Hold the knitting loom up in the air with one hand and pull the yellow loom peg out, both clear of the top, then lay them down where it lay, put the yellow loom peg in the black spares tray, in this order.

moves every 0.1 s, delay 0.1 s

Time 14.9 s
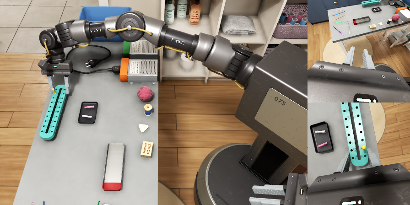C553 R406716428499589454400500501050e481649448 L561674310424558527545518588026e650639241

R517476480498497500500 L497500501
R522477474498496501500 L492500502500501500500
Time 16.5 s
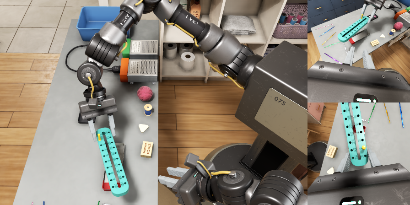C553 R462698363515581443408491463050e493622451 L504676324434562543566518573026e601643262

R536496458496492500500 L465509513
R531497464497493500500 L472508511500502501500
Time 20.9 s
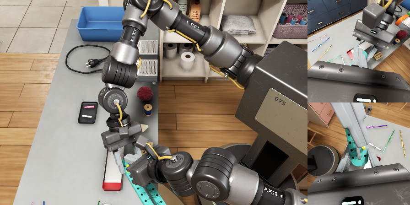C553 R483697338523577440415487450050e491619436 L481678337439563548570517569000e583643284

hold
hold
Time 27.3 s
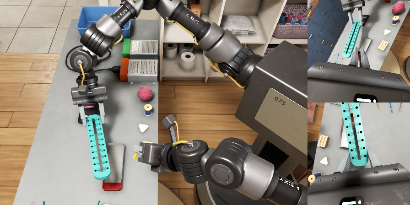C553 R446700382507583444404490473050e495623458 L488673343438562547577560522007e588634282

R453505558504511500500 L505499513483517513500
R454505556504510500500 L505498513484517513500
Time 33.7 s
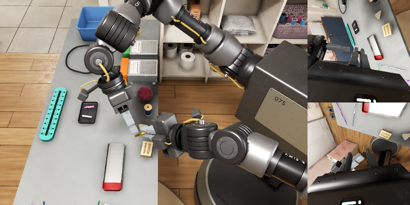C553 R486667354536583457476553581034e494616442 L493672355436561548534577447007e590623288

R505513493
R505512494
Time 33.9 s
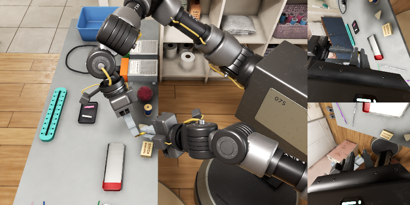C553 R487669352536582457476553581026e494617442 L493672355436561548534577447007e590623288

R504510495
R503506496
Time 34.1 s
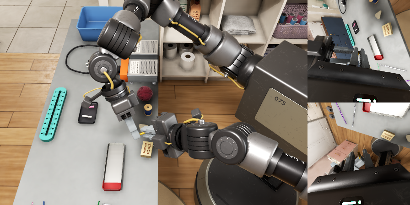C553 R488672351536582456476554581026e493618442 L492672355436561547534577447007e590623288

R502504498
hold
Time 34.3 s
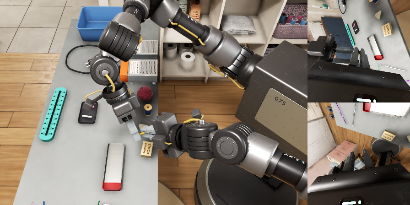C553 R488673350536582456476554581026e492619442 L493672355436561548534577447007e590623288

hold
hold
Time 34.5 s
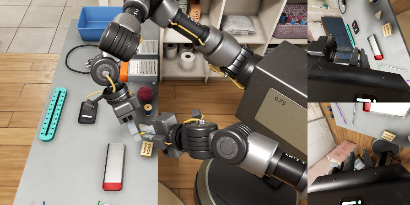C553 R488673350536582456476554581026e492619442 L493672355436561548534577447007e590623288

R500500499500500500474
hold
hold
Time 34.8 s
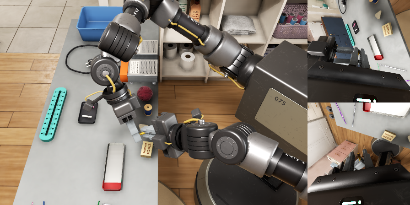C553 R488673350536582456476554581026e492619442 L493672355436561548534577447007e590623288

R501499500
hold
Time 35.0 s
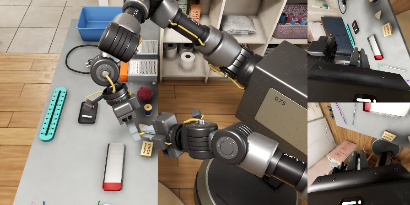C553 R488673350536582456476554581008e492619442 L493672355436561548534577447007e590623288

hold
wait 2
L500500500500500500519
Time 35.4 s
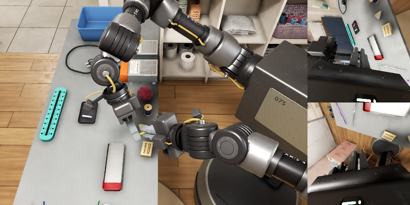C553 R488673350536582456476554581007e492619442 L493672355436561548534577447007e590623288

hold
hold
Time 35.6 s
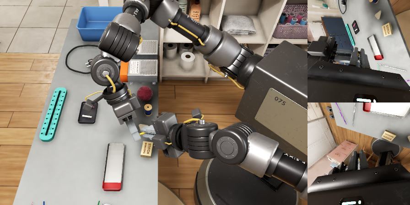C553 R488673350536582456476554581007e492619442 L493672355436561548534577447007e590623288

R500500500
hold
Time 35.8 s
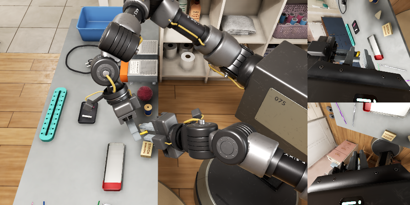C553 R488673350536582456476554581007e492619442 L493672355436561548534577447026e590623288

L500500500
R499500500 L501500499
R498500500 L502498499
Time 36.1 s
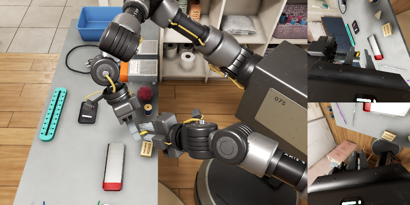C553 R488673350536582456476554581007e492619442 L493672355436561548534577447026e590623288

R495502501501501501500 L504496497
R491503504502502503500 L506494496
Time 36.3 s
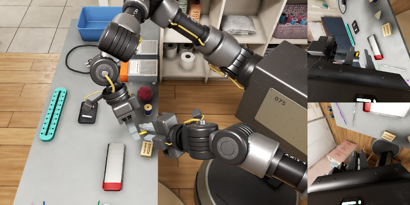C553 R488673350536582456476554581007e492619441 L493672355436561548534577447026e590623288

R485505509503503505500 L509492494
R480508515504504507500e502499505 L510490493
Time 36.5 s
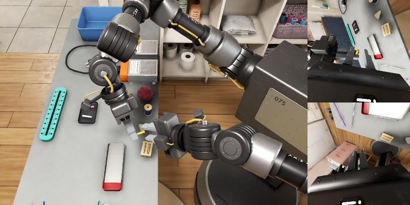C553 R485674351534584457476552582007e492619441 L494671354436561548534577447026e591622287

R475511522505506509500 L511489492
R469514528506508512500 L511490492
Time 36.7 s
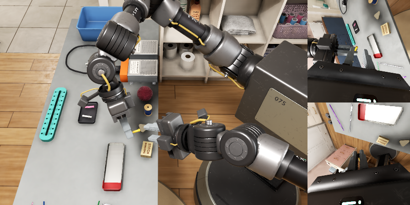C553 R481676354529586458476549584007e493618442 L496669352436561548534577447026e593621285

R464516534508510515500 L511490492
R460517540510511517500 L510490492
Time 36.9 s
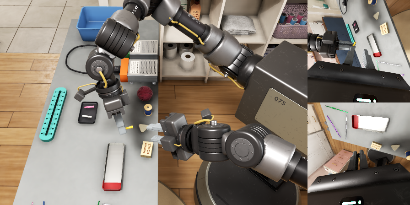C553 R475679360519590460477543587007e493618444 L498667351436561548534577447026e595619284

R456519547511512519500 L509491493
R453520552512513521500e505502518 L507493494
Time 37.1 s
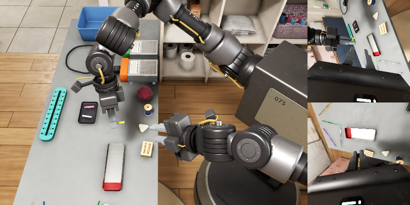C553 R467682368506594465480535591007e495617447 L500665349436561548534577447026e597618282

R452522555513514522500e503506518 L505495496
R454522555513515521500 L503497498
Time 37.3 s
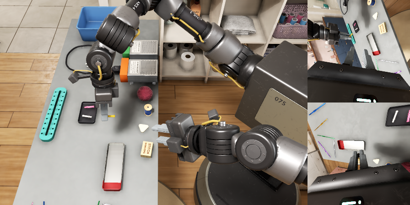C553 R458686378490596473484525595007e496618450 L502664348436561548534577447026e599617281

R457523552512514520500
R462523546510512518500
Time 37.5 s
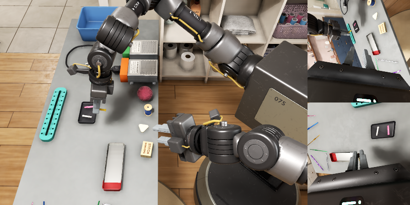C553 R449691388475595482490516598007e496619454 L502663348436561548534577447026e600617281

R467524540509510516500
R473523534507508513500
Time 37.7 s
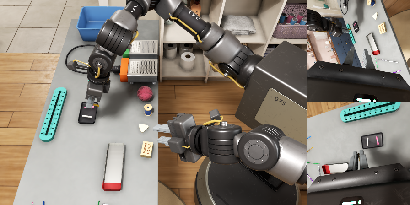C553 R442695397463592491496509600007e496621456 L502663348436561548534577447026e600617281

R479521527506507511500
R484519520505506509500
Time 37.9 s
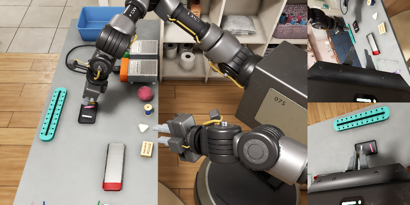C553 R437700403456590497501504600007e495623458 L502663348436561548534577447026e600617281

R489517513503504506500
R494514507502502503500
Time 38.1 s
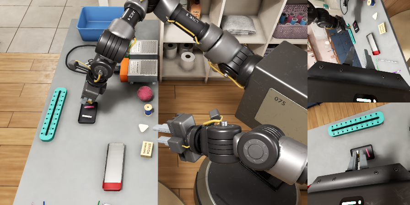C553 R434703407450587502505501600007e494625458 L502663348436561548534577447026e600617281

R498512504
R500508501
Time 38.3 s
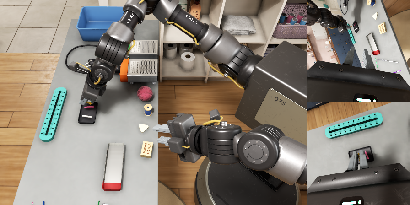C553 R433706408449586503506500600007e493627458 L502663348436561548534577447026e600617281

R501504500
hold
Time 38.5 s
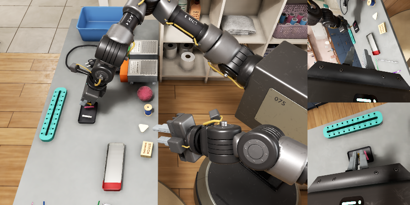C553 R433708408449586503506500600007e493627458 L502663348436561548534577447026e600617281

R500500500
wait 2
R500502499
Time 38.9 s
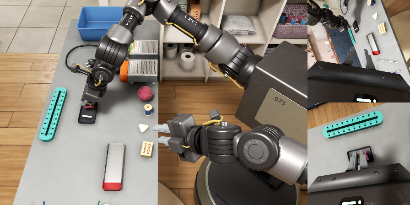C553 R433708409449586503506500600007e493628458 L502663348436561548534577447026e600617281

R500505499e497506502
R500509499e496508502
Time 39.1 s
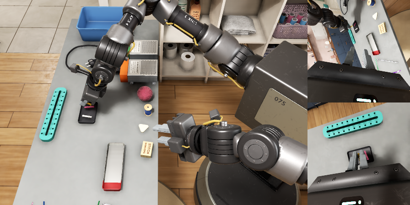C553 R433708408449586503506500600007e493628458 L502663348436561548534577447026e600617281

R500514500e496509501
R500517500e496508499
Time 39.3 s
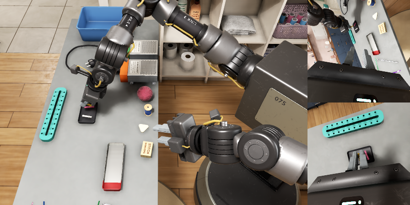C553 R432709408449586503506500600007e492629458 L502663348436561548534577447026e600617281

R499518499499500501500e496508499
R499516499e496507499
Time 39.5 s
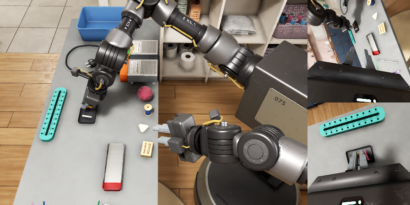C553 R432713408449586503506500600007e491631457 L502663348436561548534577447026e600617281

R500513500e497506499
R500508500e498504499
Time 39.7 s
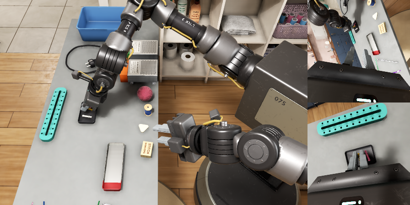C553 R432716408449586503506501600007e490632457 L502663348436561548534577447026e600617281

R500505500e499503499
Re499502500
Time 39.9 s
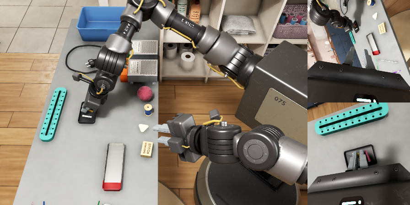C553 R432718408449586502506501600007e490633457 L502663348436561548534577447026e600617281

hold
hold
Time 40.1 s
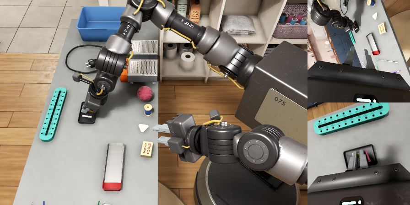C553 R432719408449586502506501600007e490634457 L502663348436561548534577447026e600617281

hold
hold
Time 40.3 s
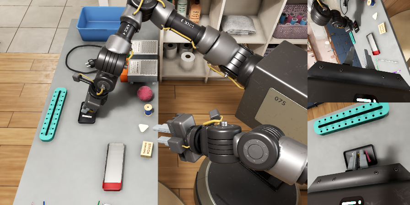C553 R432719408449586502506501600007e489634457 L502663348436561548534577447026e600617281

R501500500500500500510
R501500500500500500508
hold
R500499500
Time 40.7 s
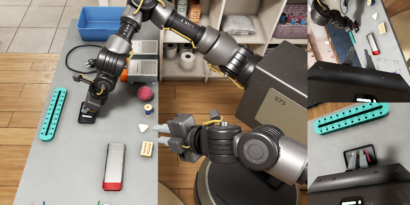C553 R432719408449586502506501600012e489634457 L502663348436561548534577447026e600617281

R500498500
R500496500
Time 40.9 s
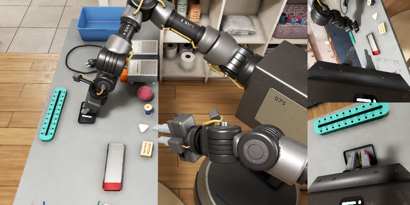C553 R432719408449586502506501600015e489634457 L502663348436561548534577447026e600617281

R500493500
R501489500
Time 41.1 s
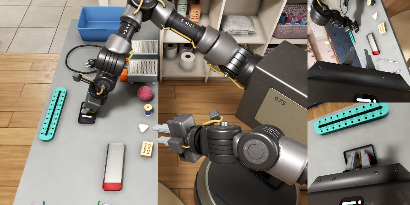C553 R432718408449586502506501600015e490633457 L502663348436561548534577447026e600617281

R502483500
R503477500
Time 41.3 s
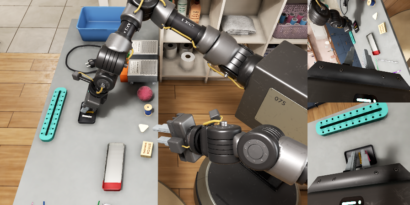C553 R432716408448586502506501600015e490633458 L502663348436561548534577447026e600617281

R504470499
R506465499
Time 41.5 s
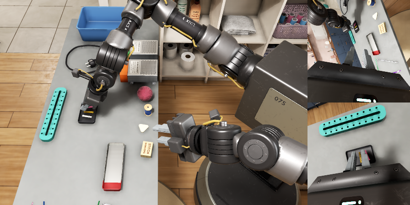C553 R433712408448586502506501600015e491631458 L502663348436561548534577447026e600617281

R507462499
R508463499e515474499
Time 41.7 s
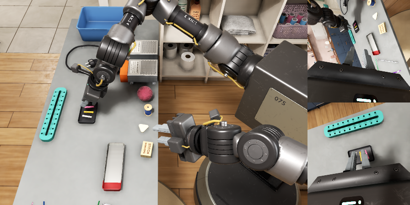C553 R434706408448586502506501600015e493627459 L502663348436561548534577447026e600617281

R508467500e515475497
R507472500e514477497
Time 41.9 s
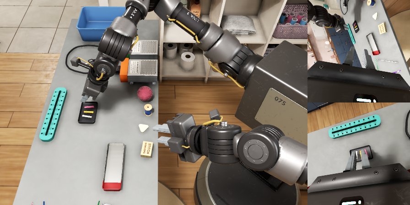C553 R435699408448586502506501600015e496623459 L502663348436561548534577447026e600617281

R505479500e511482497
R503486499e509485496
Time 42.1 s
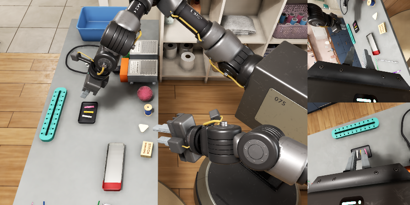C553 R437693408448586502506501600015e499619459 L502663348436561548534577447026e600617281

R501493500e506490497
R501497500
